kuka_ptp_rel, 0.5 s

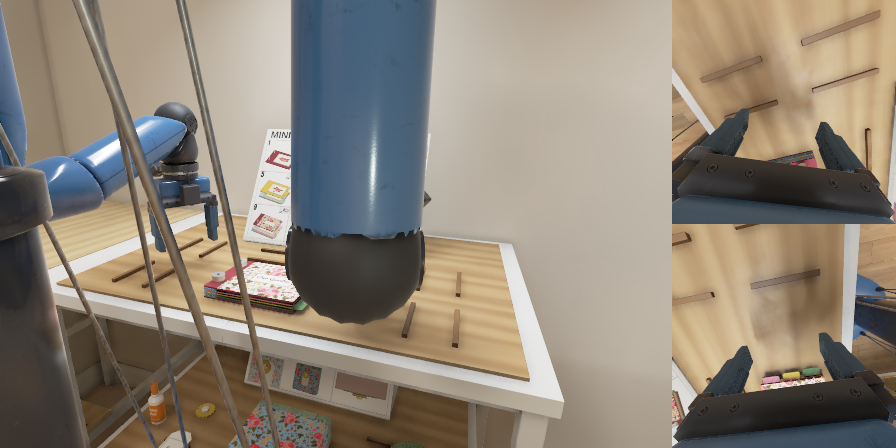R joints -13 -14 124 0 -110 -77, 333 -160 69, 0 0 -100, -100 1 0, 94. L joints -1 -8 119 0 -111 -118, 377 207 69, 0 0 -100, 87 -49 0, 94. Torso joints 714. Base. Camera -222 -291 316, 92 29 -28, 30 -95 1

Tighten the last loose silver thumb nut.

END
